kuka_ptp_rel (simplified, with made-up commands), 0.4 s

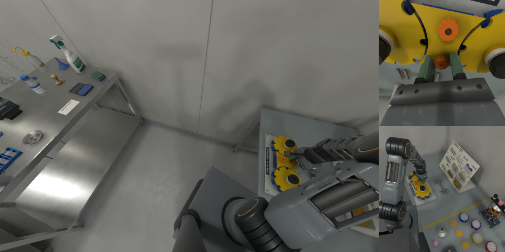R joints 23 37 110 0 33 -148, 454 -165 929, -1 0 -100, 82 57 0, 35. Torso joints 588. Base. Camera -3 204 1600, 43 28 -86, 55 -84 0

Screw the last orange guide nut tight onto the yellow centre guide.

PTP_REL {A1 -0.03, A2 0.03, A3 0.00, A4 0.05, A5 -0.10, A6 23.85}
GRIP(15.0)
